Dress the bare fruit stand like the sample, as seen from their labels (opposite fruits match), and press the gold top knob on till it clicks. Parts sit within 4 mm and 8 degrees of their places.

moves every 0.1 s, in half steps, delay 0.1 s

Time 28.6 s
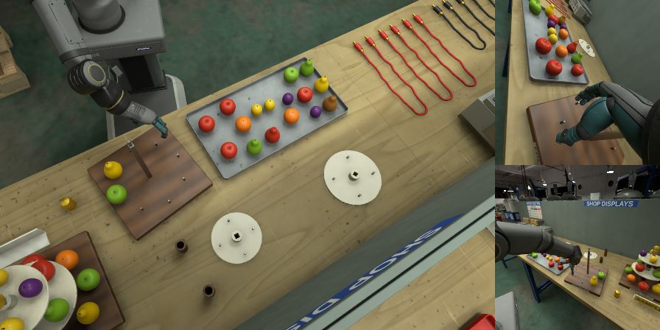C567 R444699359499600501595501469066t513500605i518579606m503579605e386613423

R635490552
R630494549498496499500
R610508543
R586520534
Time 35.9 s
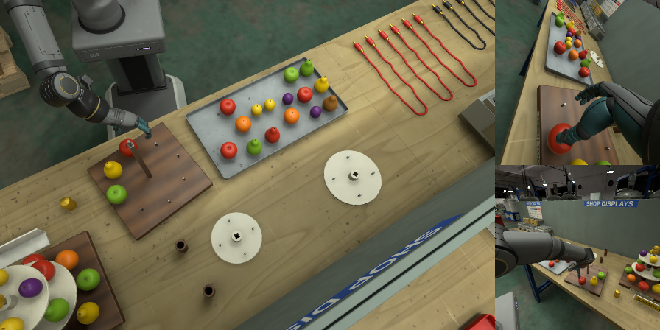C567 R430698353500600499600500492066t513500605i518578605m504579605e378618418

hold
R500494500
R500482500e502482499
R500464500e502464499
R498448499e502448499
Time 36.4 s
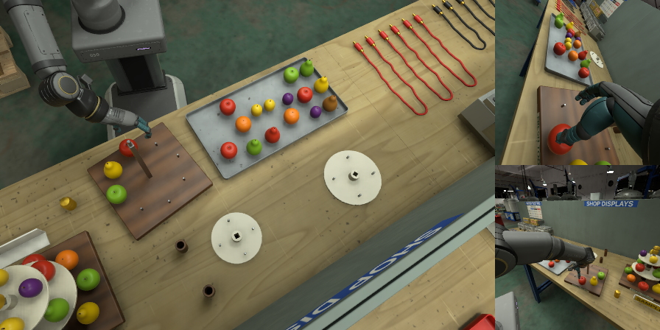C567 R430697354500600500600500492066t513500605i518578605m504579605e378617418

R498444499e501446498
R498450499e501448498
R500464500e501462498
hold
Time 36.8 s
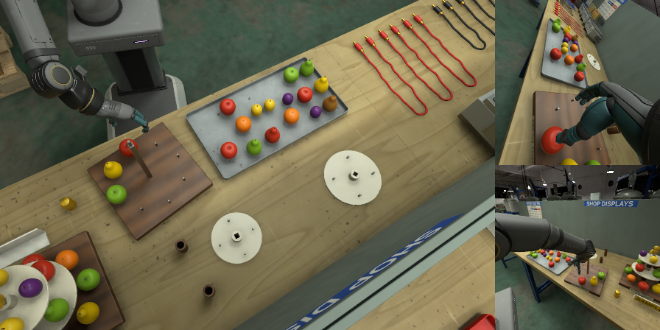C567 R430689354500600500600500492066t513500605i518578605m504579605e378608419

R500494500
hold
hold
B503502504
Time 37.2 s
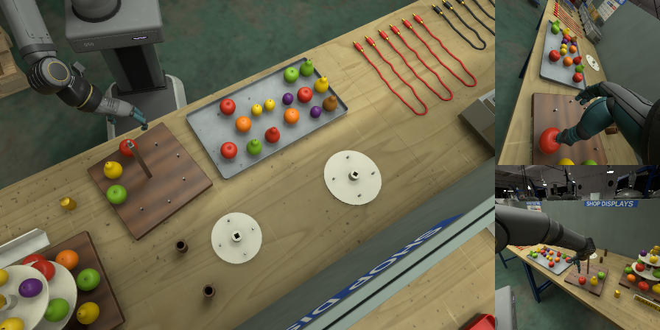C567 R430687354500600500600500492066t513500605i518578605m504579605e378606418

B511508517
B523517535
B533525551
B540531562
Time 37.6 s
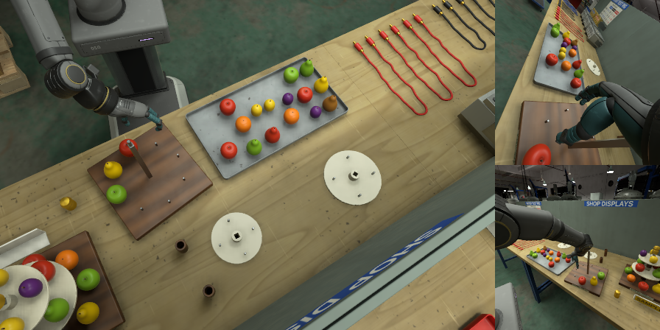C567 R444686352501600500600499499066t513500605i518578605m504579605e385606415

B542533566
B540532564
B535527555
B526520541
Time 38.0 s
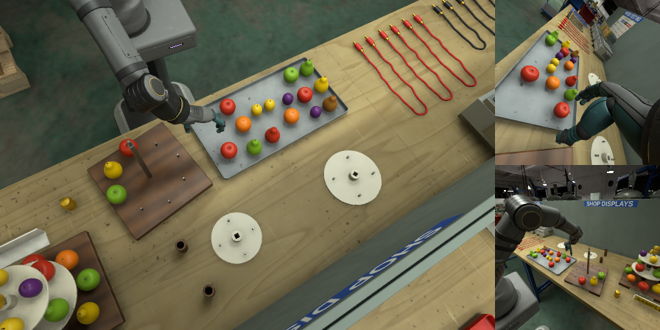C567 R483687352500600500599500517066t513500605i518578605m504579605e413606403

B515510523
hold
hold
hold
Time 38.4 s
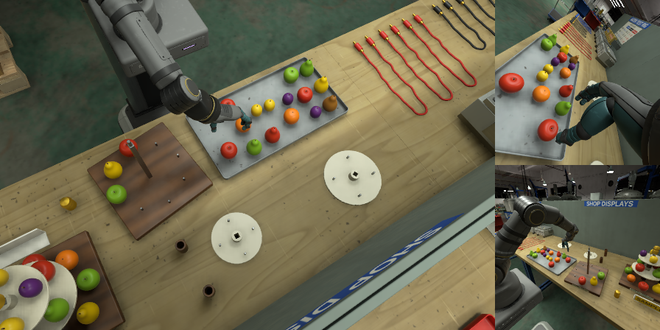C567 R495687354500600500597500523066t513500605i518578605m504579605e426606400

hold
R501500498
hold
hold
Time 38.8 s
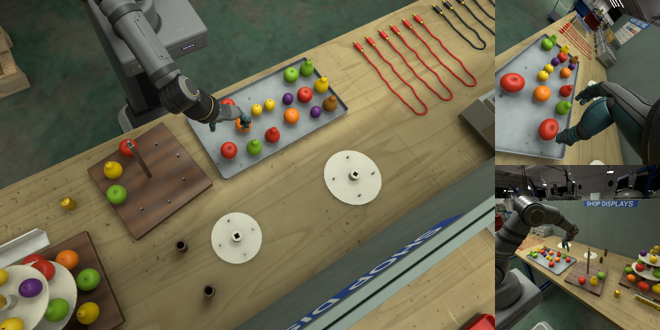C567 R495686354500600500597500523066t513500605i518578605m504579605e425606400

hold
R503502505
R517516530
R533534559
R547548584
